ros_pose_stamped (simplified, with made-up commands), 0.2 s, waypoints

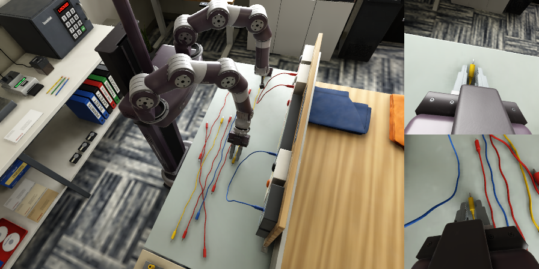R 387 -137 18, -1 -66 -75, -100 1 1, 23. L 395 465 18, 2 65 -76, 100 -2 0, 23. Base. Camera 537 -629 1031, -29 47 -84, 92 36 -12
right_pose: {position: {x: 0.3872, y: -0.1372, z: 0.0183}, orientation: {x: 0.657, y: -0.665, z: 0.248, w: 0.255}}
right_gripper: {position: 0.0226}
left_pose: {position: {x: 0.3947, y: 0.4650, z: 0.0182}, orientation: {x: -0.669, y: -0.658, z: -0.248, w: 0.241}}
left_gripper: {position: 0.0228}
base: {forward: 0.0000, left: 0.0000, turn_left: 0.000}

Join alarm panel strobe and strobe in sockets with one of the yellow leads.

right_pose: {position: {x: 0.3877, y: -0.1379, z: 0.0196}, orientation: {x: 0.658, y: -0.665, z: 0.245, w: 0.255}}
left_pose: {position: {x: 0.3942, y: 0.4643, z: 0.0151}, orientation: {x: -0.670, y: -0.659, z: -0.246, w: 0.238}}
base: {forward: 0.0001, left: 0.0000, turn_left: 0.001}
